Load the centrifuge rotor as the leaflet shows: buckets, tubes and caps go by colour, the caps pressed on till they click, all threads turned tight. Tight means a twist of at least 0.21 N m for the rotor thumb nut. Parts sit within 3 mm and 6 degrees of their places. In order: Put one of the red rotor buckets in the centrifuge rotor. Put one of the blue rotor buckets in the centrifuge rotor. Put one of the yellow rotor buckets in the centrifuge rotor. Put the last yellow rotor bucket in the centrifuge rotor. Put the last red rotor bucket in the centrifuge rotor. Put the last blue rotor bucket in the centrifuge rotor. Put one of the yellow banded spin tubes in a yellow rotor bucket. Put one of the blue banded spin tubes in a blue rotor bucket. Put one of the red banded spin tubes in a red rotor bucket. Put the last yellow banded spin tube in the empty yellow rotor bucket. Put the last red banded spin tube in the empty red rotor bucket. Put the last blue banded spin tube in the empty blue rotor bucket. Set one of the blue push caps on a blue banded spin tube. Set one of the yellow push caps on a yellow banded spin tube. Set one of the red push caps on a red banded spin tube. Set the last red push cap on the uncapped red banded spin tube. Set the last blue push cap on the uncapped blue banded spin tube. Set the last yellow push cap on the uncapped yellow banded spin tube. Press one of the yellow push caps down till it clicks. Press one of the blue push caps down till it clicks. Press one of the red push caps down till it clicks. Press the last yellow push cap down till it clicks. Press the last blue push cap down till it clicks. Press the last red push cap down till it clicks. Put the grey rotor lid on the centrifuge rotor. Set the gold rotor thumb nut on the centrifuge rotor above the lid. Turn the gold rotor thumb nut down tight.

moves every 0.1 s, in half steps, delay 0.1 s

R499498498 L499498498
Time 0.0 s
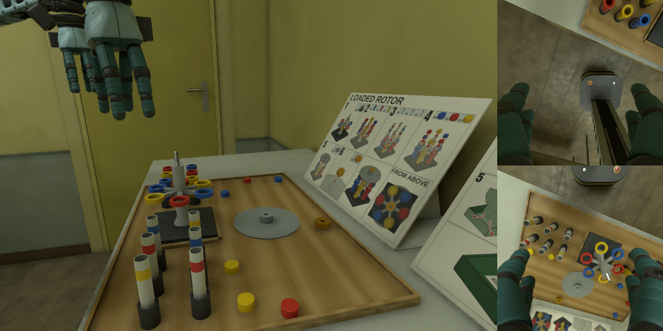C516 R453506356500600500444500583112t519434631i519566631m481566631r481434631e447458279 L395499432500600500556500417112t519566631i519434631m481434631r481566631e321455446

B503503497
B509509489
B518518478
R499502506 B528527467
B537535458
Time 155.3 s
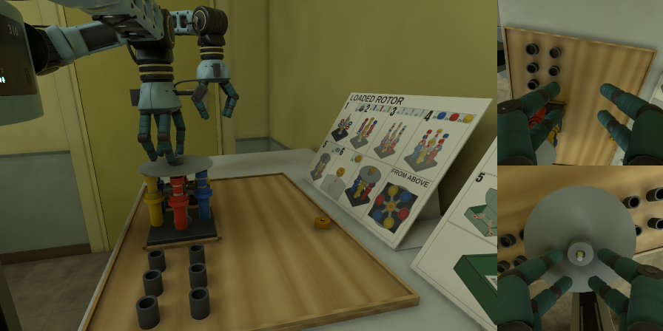C516 R458530384500600499492499400040t518472631i519528631m481519629r481480629e452469308 L476518440500600500594500534044t518530631i519470631m481470631r481530631e413455484

R563472508502560513500i500499500m500504501r500496501
R576488508505572516500
R583500507508576517500
R586508505511578514500
R588514504511580512500
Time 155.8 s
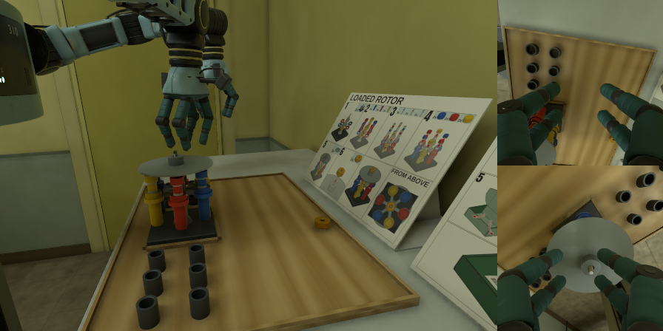C516 R470525385491600503454498411038t518473631i519527631m481526631r481474631e452469311 L476518441500600500594500534044t518530631i519470631m481470631r481530631e413455484

R588518501513580510500
R588520501514580509500
R590524500516580508500
R589526498516580505500
R589530498515578504500
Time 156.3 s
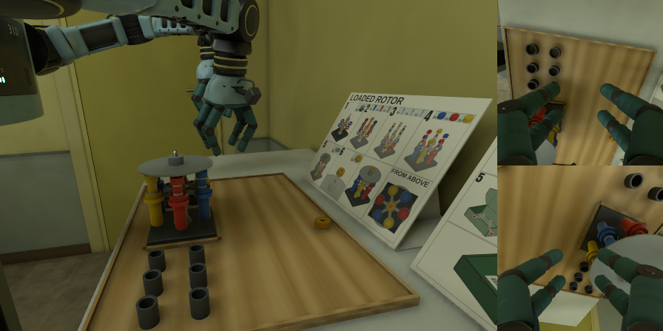C516 R489528386487598518414498449038t518473631i519527631m481526631r481474631e453473312 L476518440500600500594500534044t518530631i519470631m481470631r481530631e413455484

R588530497517578502500
R586534495517578500500
R586536495518578497500e502516506
R585540493518578494500
R582540493518578494500
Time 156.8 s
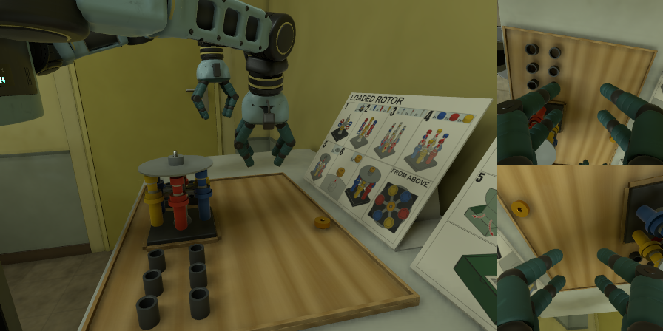C516 R507535386499594533400498502038t518473631i519527631m481526631r481474631e453478314 L476518440500600500594500534044t518530631i519470631m481470631r481530631e413456484

R581544491517576492500
R578548491516576491500
R577554492514574489500
R574562492513572488500
R566568495512566486500
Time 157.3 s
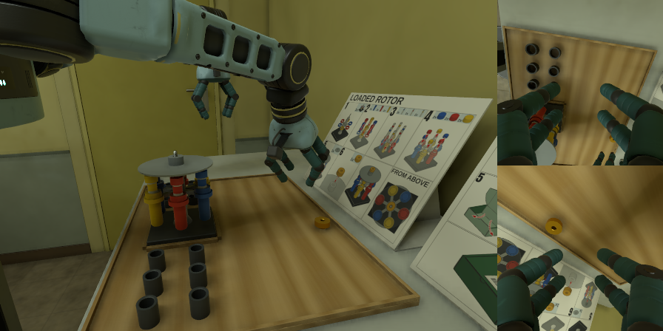C516 R525545385523590538415499553038t518473631i519527631m481526631r481474631e454482316 L476518440500600500594500534044t518530631i519470631m481470631r481530631e413456484

R555574494509556488500
R539568496507542490500
R523556498504526492500
R509540498501514494500
hold
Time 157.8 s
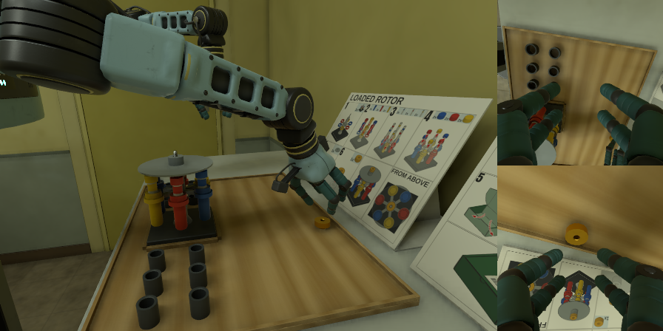C516 R537558383541586531440499580038t518473631i519527631m481526631r481474631e454488323 L476518440500600500594500534044t518530631i519470631m481470631r481530631e413456484

R497508500
hold
hold
R498502501502498499500
R500508500502496499500
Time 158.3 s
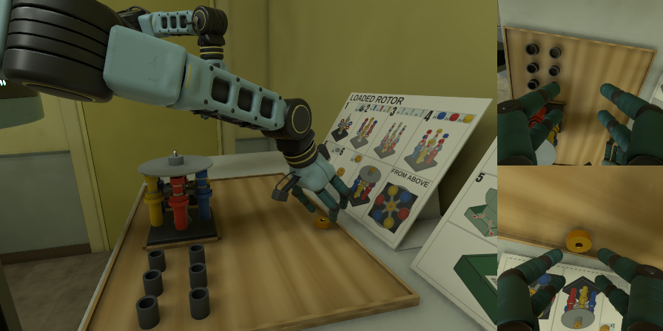C516 R538561383543585530443500582038t518473631i519527631m481526631r481474631e454490325 L476518440500600500594500534044t518530631i519470631m481470631r481530631e413456484

R500518500
R499524498
R497524500
R497518500t500506500i500495500m500494500r500506500
R497510500499502498500t500512500i500488500m500488500r500512500
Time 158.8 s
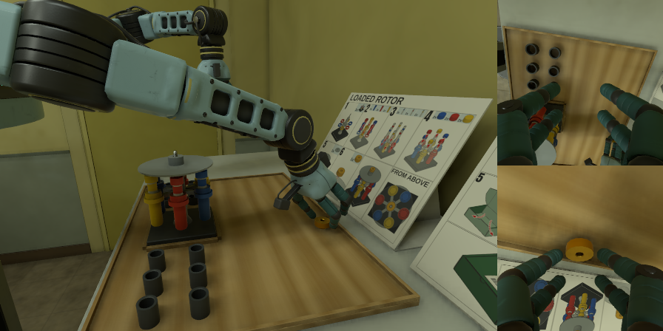C516 R538565384543585532441500581038t518473631i519527631m481526631r481474631e453493327 L476518440500600500594500534044t518530631i519470631m481470631r481530631e413456484

Rt500512500m500488500r500512500
R496500501500504500500t500506500i500489500m500493500r500508500
R494500499500502500500t500497500i500501500m500495500r500506500
Rt500505498i500493497m500496498r500504498
Rt500512496i500486494m500489495r500511495
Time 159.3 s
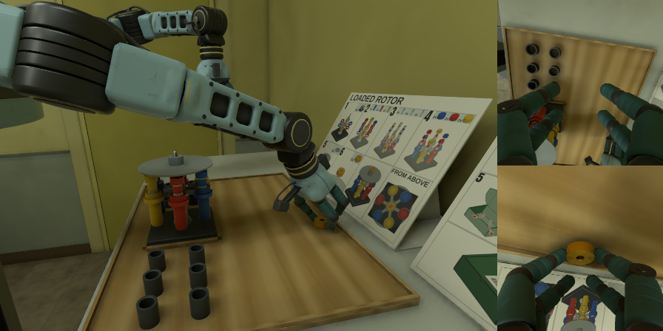C516 R538566384544585531442500582027t518478632i519522632m481514631r481486631e453493328 L476518440500600500594500534044t518530631i519470631m481470631r481530631e413456484

Rt500517494i500479492m500484492r500516492
Ri500478492m500485493r500515493
R496490498m500490495r500510495
R496474498m500491496
R486448501500496500500
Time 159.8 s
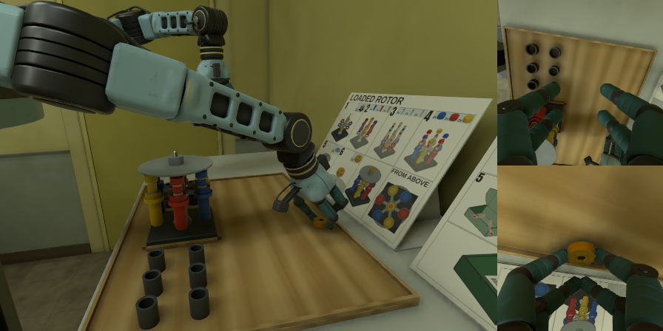C516 R538566383543585531442500582024t518481631i519521631m481506627r481494627e453493327 L476518440500600500594500534044t518530631i519470631m481470631r481530631e413456484

R468416501500492500500
R444398502500486500500
R421392502500482500500
R403398501500476500500
R392406503501474502500
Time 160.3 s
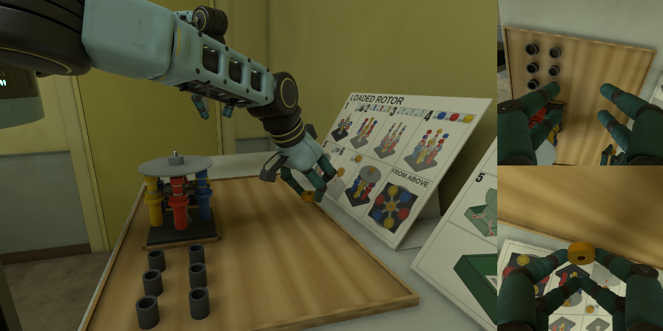C516 R530549384542585533437501577024t518481631i519521631m481506627r481494627e454483316 L476518440500600500594500534044t518530631i519470631m481470631r481530631e413456484

R385416504501470502500
R381422505501470502500
R378428504500468500500e472464439
R375434504498468501500e470466443
R372440503498468501500e470472450
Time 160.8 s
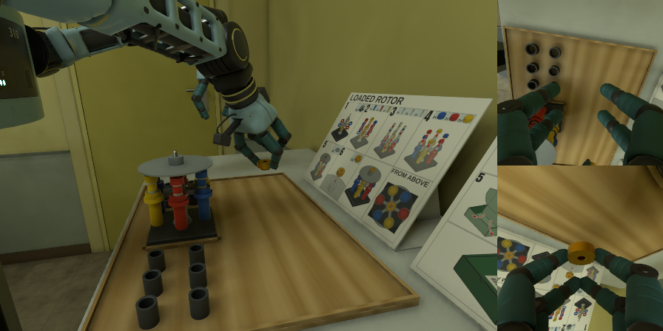C516 R506533385535584541423501563024t518481631i519521631m481506627r481494627e448473299 L476518440500600500594500534044t518530631i519470631m481470631r481530631e413456484

R371444505500466503500e470480453
R368450504500466503500e469484456
R366454505500466503500e471486462
R371462505500466500500e472492463
R378474504501468502500e477494472
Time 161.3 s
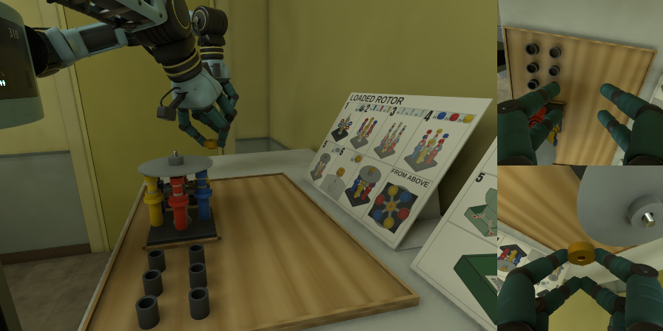C516 R480522385524585548410501544024t518481631i519521631m481506627r481494627e442469288 L476518440500600500594500534044t518530631i519470631m481470631r481530631e413456484

R400488503501474502500
R427502502500480503500
R457508502
hold
hold
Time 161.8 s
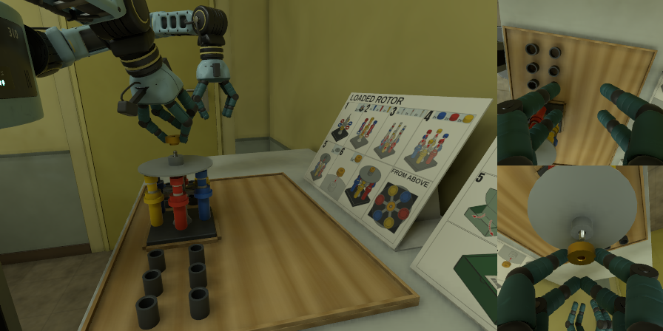C516 R464521386517584551405500530024t518481631i519521631m481506627r481494627e438468284 L476518440500600500594500534044t518530631i519470631m481470631r481530631e413456484

R496500501
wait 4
R498500501
hold
hold
R498502501
R500506500
R500510500
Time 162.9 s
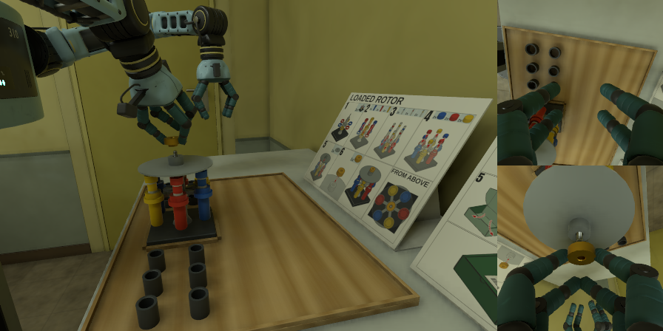C516 R463521386516585551405500530024t518481631i519521631m481506627r481494627e438468284 L476518440500600500594500534044t518530631i519470631m481470631r481530631e413456484

R499512498
R499514498499500498500
R499514498
R498514501
R498512501
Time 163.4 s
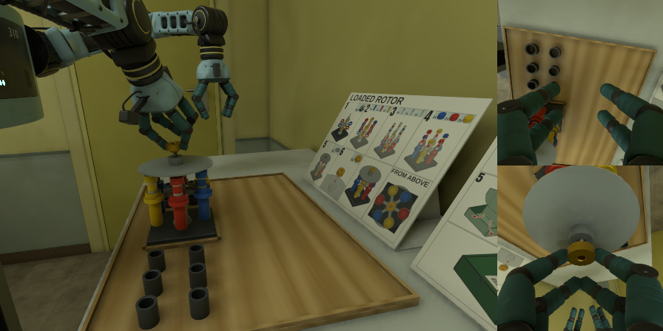C516 R464524386516585551405501530024t518481631i519521631m481506627r481494627e438469284 L476518440500600500594500534044t518530631i519470631m481470631r481530631e413456484

R497510500
hold
R497498500
R499498498
hold
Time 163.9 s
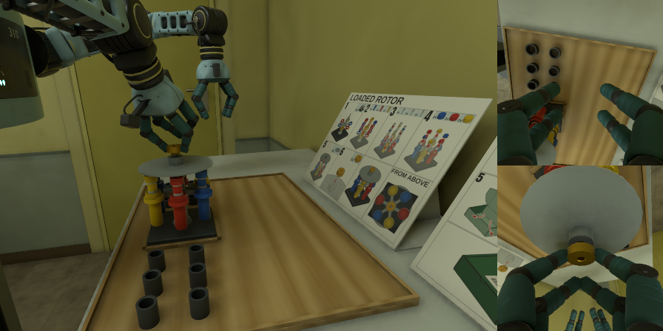C516 R464525387516585550405501530024t518481631i519521631m481506627r481494627e439470284 L476518441500600500594500534044t518530631i519470631m481470631r481530631e413456484

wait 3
R498500497500504500500
R498500497500522500500
R499500496500548500500
R501500494500580500500
R500500493500602500500
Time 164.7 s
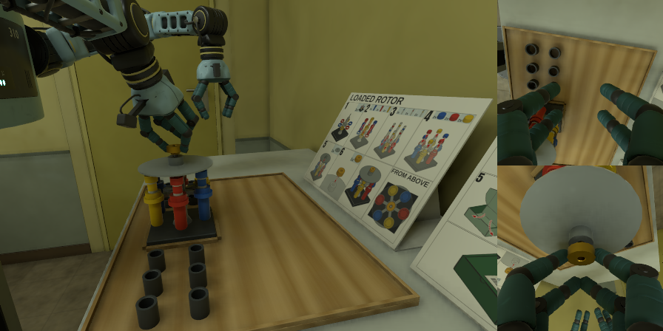C516 R464525386521585549408500539024t518481631i519521631m481506627r481494627e439470285 L476518441500600500594500534044t518530631i519470631m481470631r481530631e413456484

R500498493502602499500e538484564
R498498494500590497500t501510497i500483494m500493497r500506497
R496498495500560497500t500503499i500494498m500498499r500502499
Rt500499500i500501500m500501500r500499500
Rt500497500i500504500m500503500r500497500
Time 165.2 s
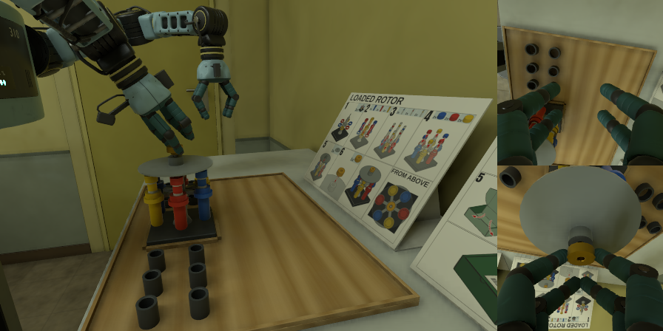C516 R465525385546585527448501586025t518481631i519521631m481506628r481494628e445467295 L476518441500600500594500534044t518530631i519470631m481470631r481530631e413456484

Rt500496500i500505500m500505500r500495500
Rt500492500i500509500m500515502r500485502
Rt501495500i500505500m500516503r500484503
Rt501498500i500501500m500514503r500486503
Ri500498500
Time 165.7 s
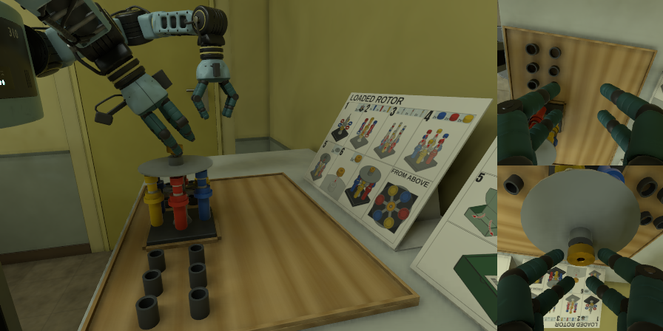C516 R465525384547585525453501588040t518473631i519529631m481517629r481483629e446467296 L476518440500600500594500534044t518530631i519470631m481470631r481530631e413456484

Rm500505501r500495501
hold
hold
R500500503498474507500
R499502506491442512500
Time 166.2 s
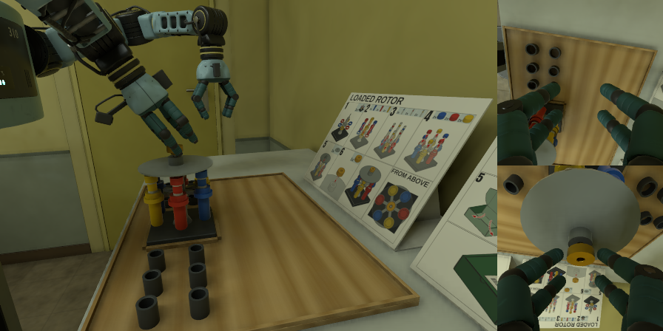C516 R465525385547585525452501588037t519474631i519527631m481526631r481474631e446467296 L476518440500600500594500534044t518530631i519470631m481470631r481530631e413456484

R498502507486404515500
R494502509482380516500
R492500509481364512500e496504495
R488498511480356507500e512502519
R486498508480354503500
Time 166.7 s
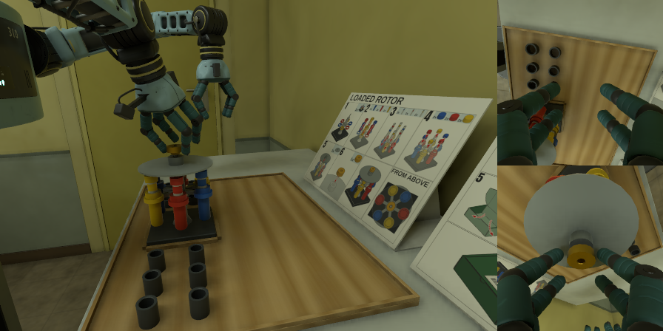C516 R464526386515592537406501535037t519474631i519527631m481526631r481474631e443468291 L476518440500600500594500534044t518530631i519470631m481470631r481530631e413456484

R482500506479354498500
R480502503478354494500
R479502498480354490500
R480502493482354486500
R482502489484354482500e520494553
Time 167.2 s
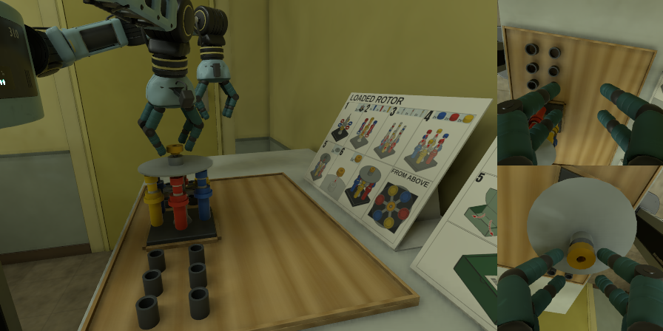C516 R460527387485597520422501437037t519474631i519527631m481526631r481474631e449469300 L476518440500600500594500534044t518530631i519470631m481470631r481530631e413456484

R485502484489354478500e513490540
R488502481492354476500
R493502478499356476500
R498502477502356476500
R503502478506356481500
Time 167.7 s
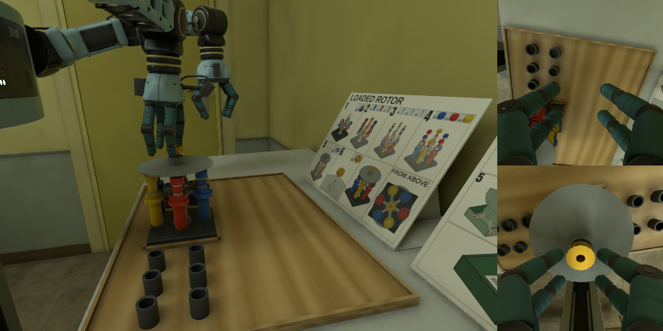C516 R458527383492600500514501401037t519474631i519527631m481526631r481474631e451468307 L476518441500600500594500534044t518530631i519470631m481470631r481530631e413456484

R507502480506354485500
R512500483505354494500e494504482
R516500485503354498500
R520498490502356499500
R521500494500356500500
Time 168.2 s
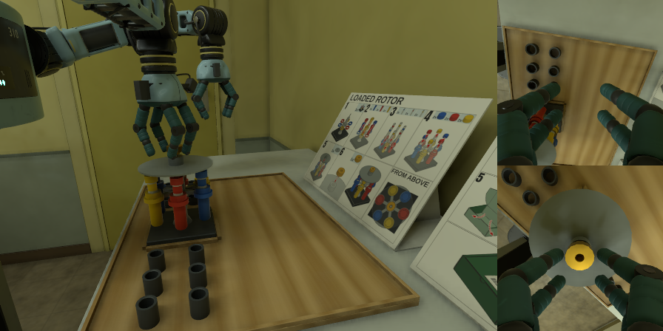C516 R461528379500600500592501461037t519474631i519527631m481526631r481474631e450469304 L476518440500600500594500534044t518530631i519470631m481470631r481530631e413456484

R521500502499356498500
R519500506499354498500
R517498510500354500500e505502514
R517498512500358500500
R512498513500374500500
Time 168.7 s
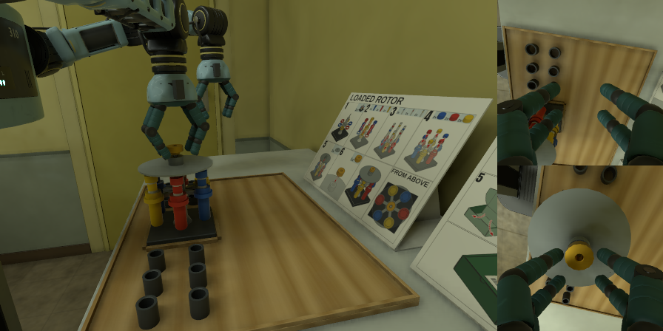C516 R465528380500600500581500558037t519474631i519527631m481526631r481474631e451471304 L476518440500600500594500534044t518530631i519470631m481470631r481530631e413456484

R508500514502396499500t500506500i500494500m500494500r500506500
R503500508502432499500t500512500i500488500m500488500r500512500
R501500504t500512500i500487500m500488500r500512500
Rt500501499i500496499m500497499r500503499
Rt500505497i500493496m500496497r500504497
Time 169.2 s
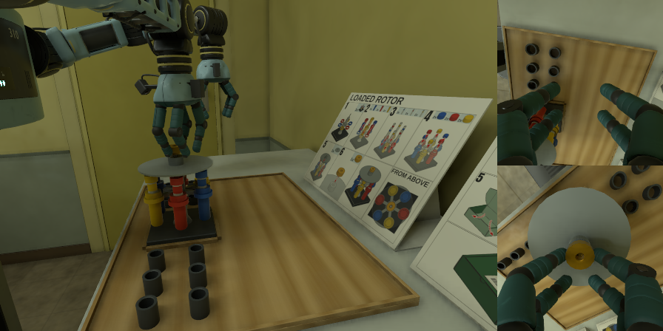C516 R467528382500600501536499593025t519480632i519521632m481517631r481484631e451472306 L476518440500600500594500534044t518530631i519470631m481470631r481530631e413456484

Rt500510495i500485493m500490495r500510495
Rt500513495i500481492m500485493r500515493
R497498500500500500500m500488495r500512495
Rt500514495i500481493m500492497r500508497
hold
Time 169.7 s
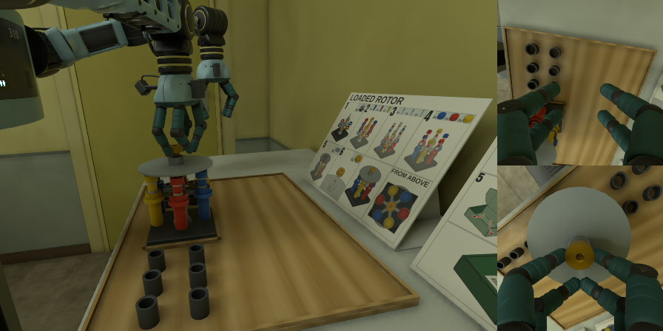C516 R467528382500600501536500593024t519480631i519520631m481506626r481494626e451472307 L476518440500600500594500534044t518530631i519470631m481470631r481530631e413456484

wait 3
R498496501
hold
hold
R496496495500526500500
R494496492500556500500
R489496488500594500500
R485496486500620500500e495492486
R480496487500636500500e494486485
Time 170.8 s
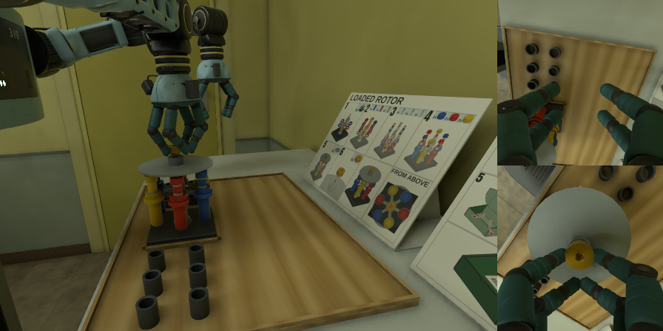C516 R466528380500600500564500577024t519480631i519520631m481506626r481494626e451472305 L476518440500600500594500534044t518530631i519470631m481470631r481530631e413456484

R477496490500642500500
R475496494501644502500
R474496499501644502500
R475496504501644502500
R476496508500644500500
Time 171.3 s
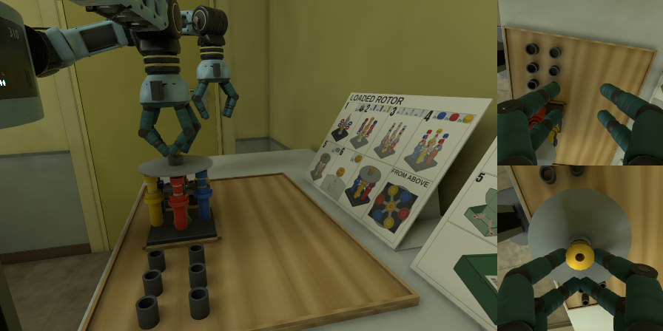C516 R462528379500600500599500488024t519480631i519520631m481506626r481494626e450470303 L476518440500600500594500534044t518530631i519470631m481470631r481530631e413456484

R478496514500646500500e503486510
R480496517500646500500
R484496519501644502500
R488496521500644500500
R494496522500644500500
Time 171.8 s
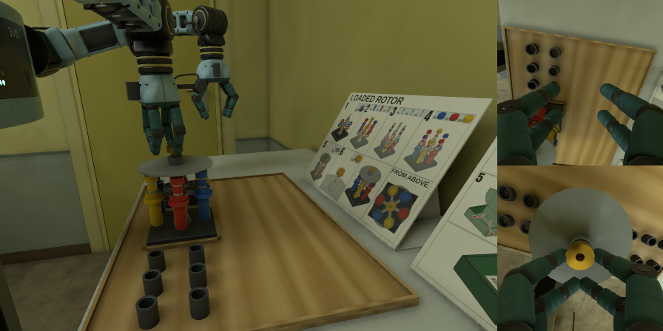C516 R458528381500600500541500409024t519480630i519520631m481506626r481494626e450468305 L476518440500600500594500534044t518530631i519470631m481470631r481530631e413456484

R498496524500644500500
R502496523502644499500e505490524
R508496521502644499500e504486522
R512496519500644497500e503484520
R515496516500644500500e503488520
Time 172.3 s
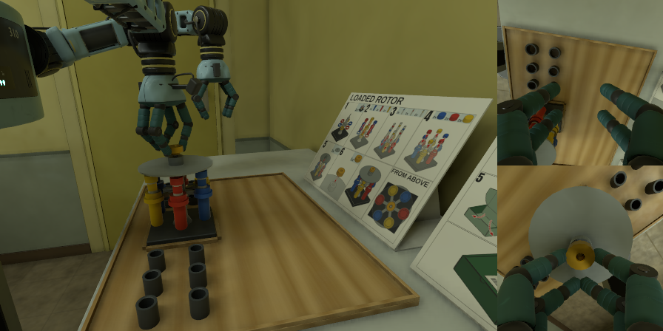C516 R459528386499600500444500417024t519480630i519520631m481506626r481494626e452466310 L476518440500600500594500534044t518530631i519470631m481470631r481530631e413456484

R517496512500644500500e502490516
R520496507500644500500e501492512
R520496503499644498500e500488510
R522496499499644498500t500513496i501479492
R521496494499644498500
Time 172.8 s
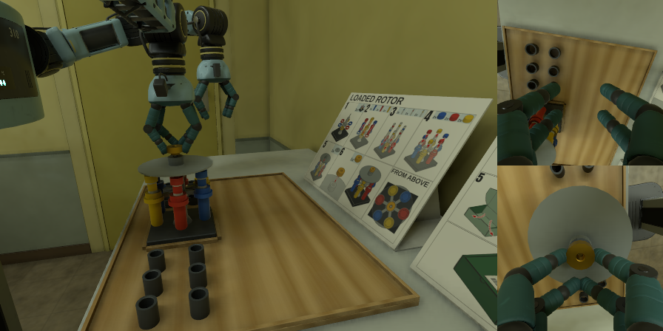C516 R463528388499600500400499504024t519480630i519521631m481506626r481494626e452464313 L476518440500600500594500534044t518530631i519470631m481470631r481530631e413456484

R519496488500644500500
R516496485500644500500
R512496483500642500500
R508496484500626500500
R504496485500604500500t500510497i501484494m500497498r500504498e495488494
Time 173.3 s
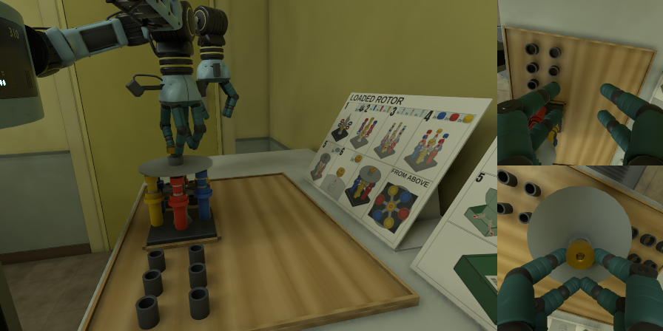C516 R467528386500600501451499587024t519480631i519520631m481506626r481494626e451462311 L476518440500600500594500534044t518530631i519470631m481470631r481530631e413456484

R500496490500566500500t500503499i500495498m500499499r500501499
R499496496498534501500t500499500i500501500m500501500r500499500
Rt500497500i500503500m500503500r500497500
Rt500496500i500505500m500505501r500495501
Rt500494500i500507500m500513503r500486503
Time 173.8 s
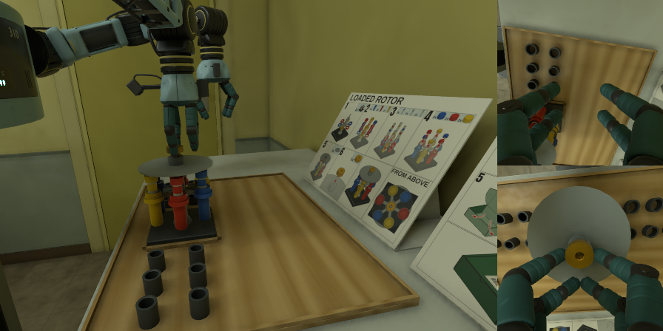C516 R467528384500600500487500599029t519477631i519522631m481508626r481492627e451461310 L476518440500600500594500534044t518530631i519470631m481470631r481530631e413456484

R497500500500500500500i500504500m500515504r500485504
Rt500498500m500513503r500486503
Rm500509502r500491502
hold
Rm500503501
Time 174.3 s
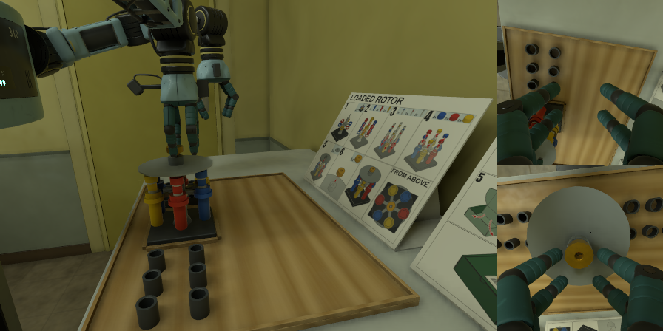C516 R467528384500600500487500599038t519473631i519527631m481524630r481476630e451461310 L476518440500600500594500534044t518530631i519470631m481470631r481530631e413456484

hold
hold
R497500502500474500500m500501500r500499500
R495500506500444500500
R490498513500406500500
R488498517499380498500
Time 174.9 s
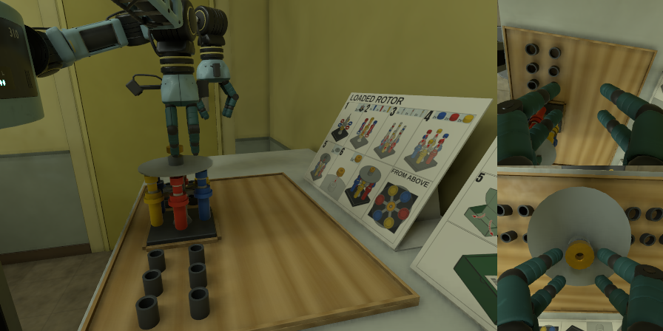C516 R467528385500600500470500595038t519473631i519527631m481526631r481474631e451461311 L476518440500600500594500534044t518530631i519470631m481470631r481530631e413456484

R482498516499364498500
R480500513500358500500
R477500510500356500500e504510505
R476500505500356500500e502506503
R476500501500356500500e500504497
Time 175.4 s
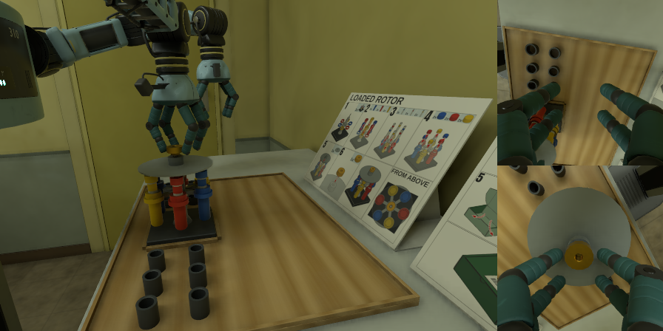C516 R464528388500600500405500530038t519473631i519527631m481527631r481474631e452464313 L476518441500600500594500534044t518530631i519470631m481470631r481530631e413456484

R475498496500356500500
R477500492500356500500
R480498487500358500500
R482500483500358500500
R484500479500358500500
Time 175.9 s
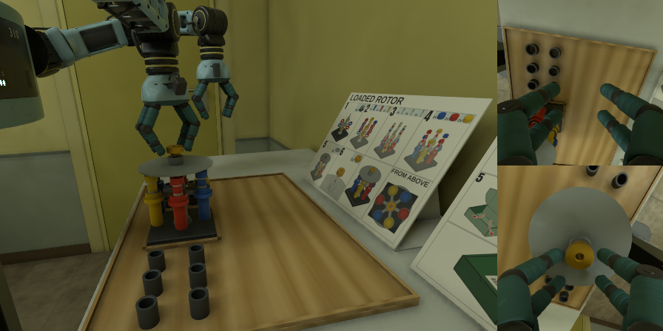C516 R459528387500600500424500435038t519473631i519527631m481527631r481474631e452465311 L476518441500600500594500534044t518530631i519470631m481470631r481530631e413456484

R489500478500356500500e496508481
R493498478500356500500e494504479
R498500477500356500500
R500500477500356500500
R506500478500356500500
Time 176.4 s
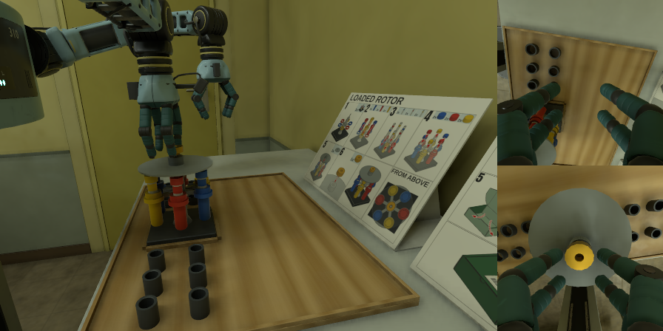C516 R458528382500600500516500401038t519473631i519527631m481527631r481474631e451467307 L476518440500600500594500534044t518530631i519470631m481470631r481530631e413456484

R510500480499356498500
R515498484499356498500
R518498487499356498500e498504494
R518498491500356500500
R519500496500356500500
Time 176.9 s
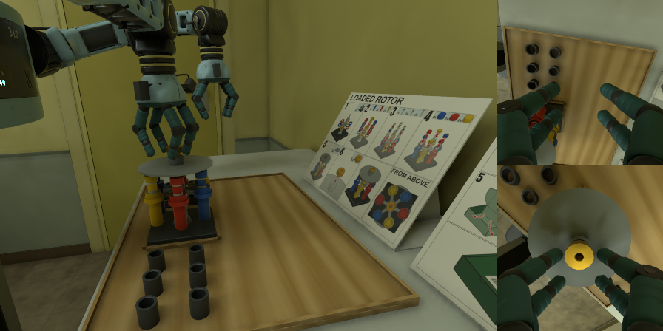C516 R461528379501600500592500462038t519473631i519527631m481527631r481474631e450469303 L476518440500600500594500534044t518530631i519470631m481470631r481530631e413456484

R520500500500356500500
R521500504499356498500
R517498510499356498500
R515498514499358498500e507502520
R512498513499374498500e506498518
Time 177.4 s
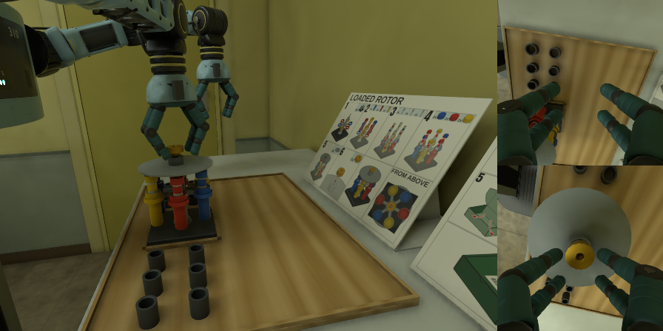C516 R465528380500600500581499559038t519473631i519527631m481527631r481474631e450471304 L476518440500600500594500534044t518530631i519470631m481470631r481530631e413456484

R510498513500396500500t500506500i500494500m500494500r500505500
R503500508500432500500t500512500i500488500m500488500r500511500
Rt500512500i500488500r500511500
R498500501i500489500m500489500r500511500
Rt500504498i500493497m500496498r500503498
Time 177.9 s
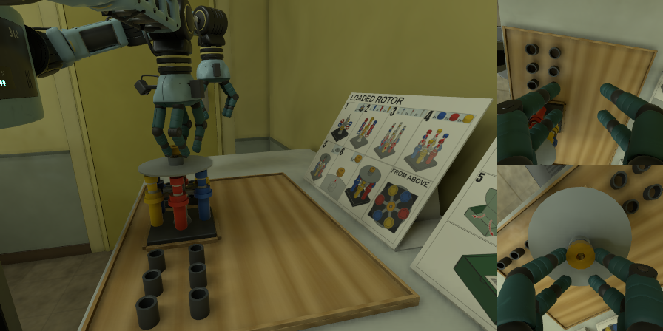C516 R467528381500600500536499593026t519480632i519522632m481517631r481483631e451471306 L476518440500600500594500534044t518530631i519470631m481470631r481530631e413456484

Rt500508496i500485494m500492496r500508496
Rt499513494i500479490m500488493r500512493
Ri500480492r500511495
Rt500516495i500478492m500490496r500510496
Rm500494498r500506498
